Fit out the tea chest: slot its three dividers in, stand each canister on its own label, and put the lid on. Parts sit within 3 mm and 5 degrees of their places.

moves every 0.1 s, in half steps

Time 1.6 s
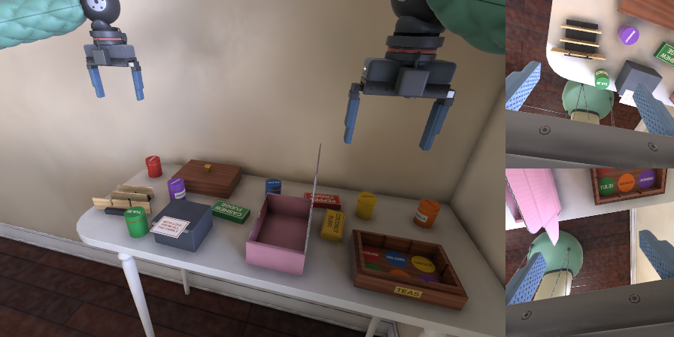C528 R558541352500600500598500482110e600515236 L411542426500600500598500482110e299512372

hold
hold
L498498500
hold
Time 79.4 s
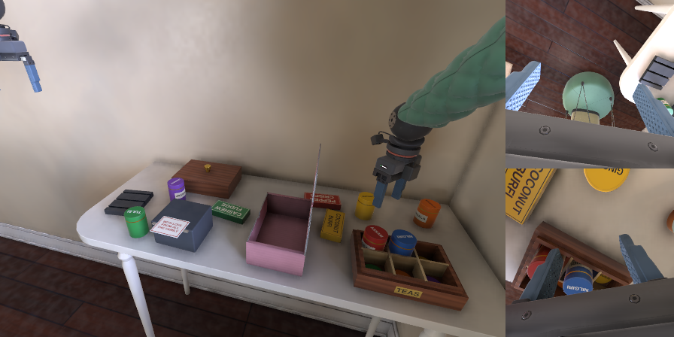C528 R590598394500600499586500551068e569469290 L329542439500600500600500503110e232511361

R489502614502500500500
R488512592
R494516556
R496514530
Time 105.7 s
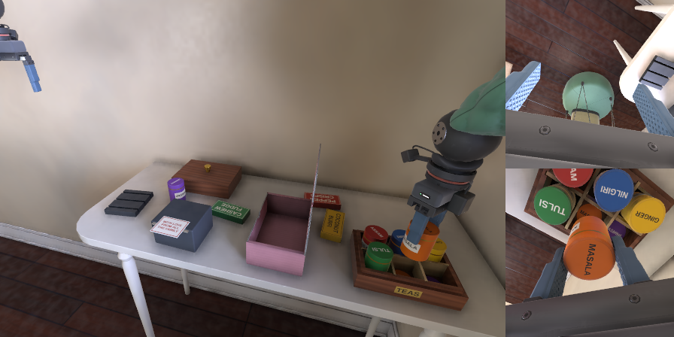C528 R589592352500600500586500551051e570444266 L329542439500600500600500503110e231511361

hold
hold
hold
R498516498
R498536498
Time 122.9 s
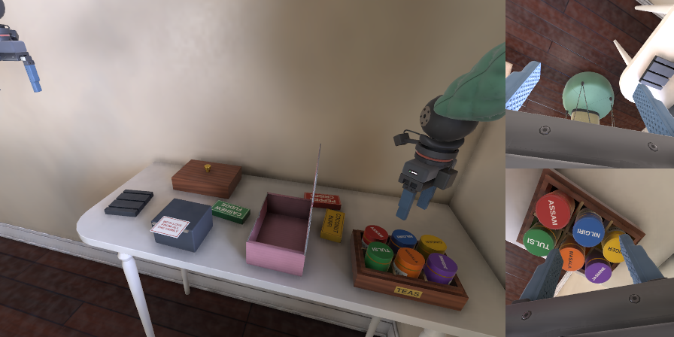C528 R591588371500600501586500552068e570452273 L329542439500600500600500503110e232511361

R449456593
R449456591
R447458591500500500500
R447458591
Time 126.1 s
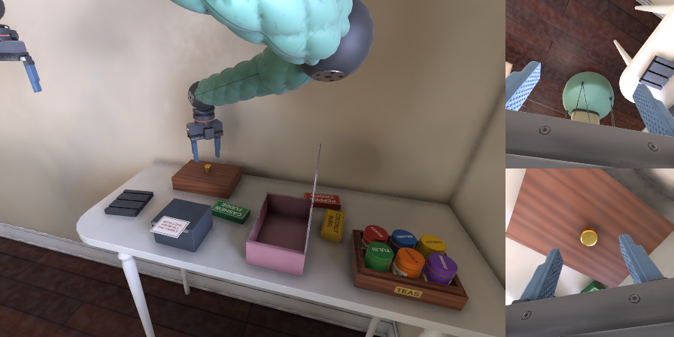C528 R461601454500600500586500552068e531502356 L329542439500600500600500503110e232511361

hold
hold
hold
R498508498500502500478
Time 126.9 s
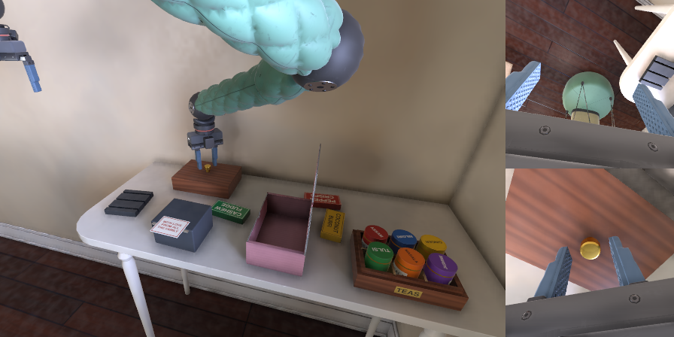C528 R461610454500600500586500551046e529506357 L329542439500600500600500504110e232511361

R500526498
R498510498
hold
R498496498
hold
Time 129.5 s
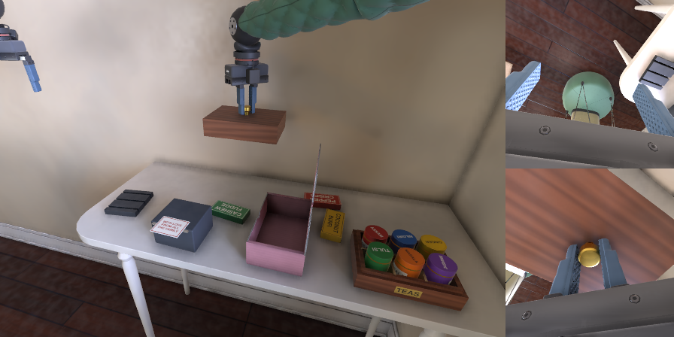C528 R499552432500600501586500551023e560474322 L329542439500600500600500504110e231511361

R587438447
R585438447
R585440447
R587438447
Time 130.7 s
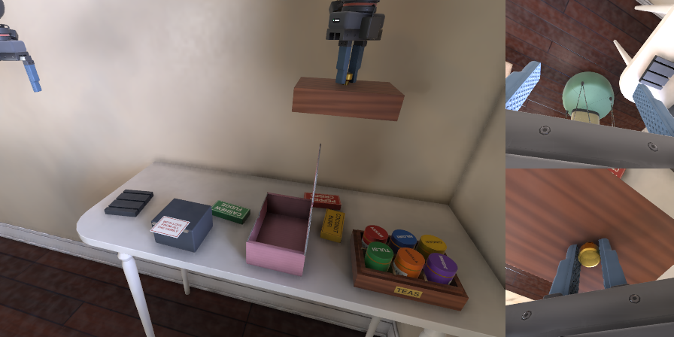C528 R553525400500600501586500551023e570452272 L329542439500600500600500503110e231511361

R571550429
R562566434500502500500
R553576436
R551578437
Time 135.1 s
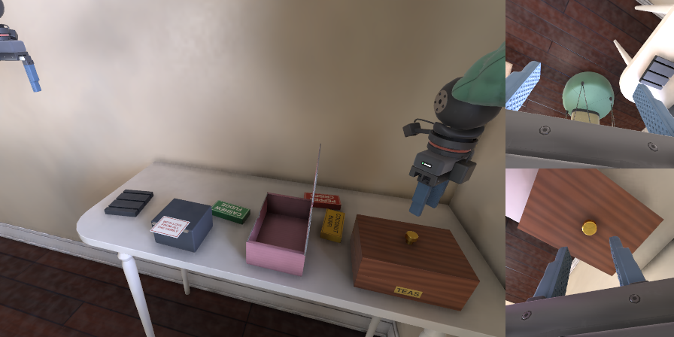C528 R591579359500600501586500551046e569448259 L329542438500600500600500504110e231511361

R498478500
hold
hold
hold
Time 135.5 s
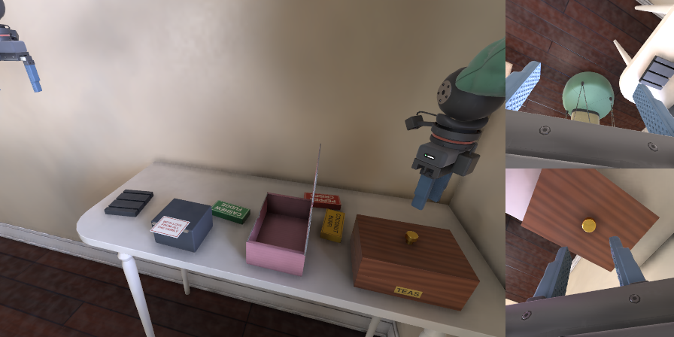C528 R591577360500600500586500551046e569447258 L329542439500600500600500503110e232511361

hold
hold
R497496497
R497496497
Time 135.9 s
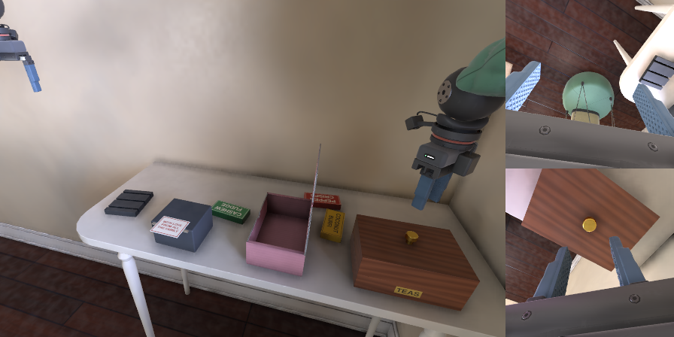C528 R591577359500600500586500551046e569447258 L329542439500600500600500503110e231511361

R497496497
hold
hold
hold
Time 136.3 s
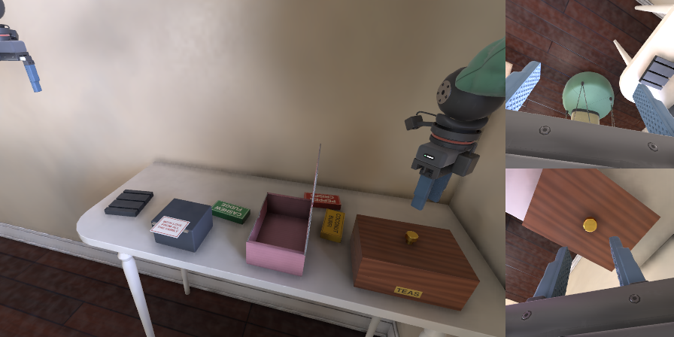C528 R590577359500600500586500551046e569447258 L329542439500600500600500503110e232511361

hold
hold
hold
hold
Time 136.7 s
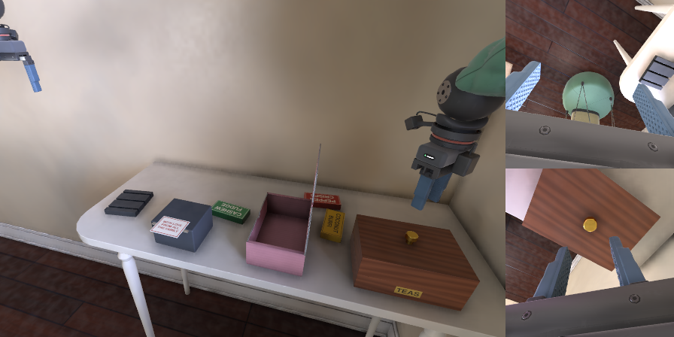C528 R590577359500600500586500551046e569447258 L329542439500600500600500503110e232511361

done
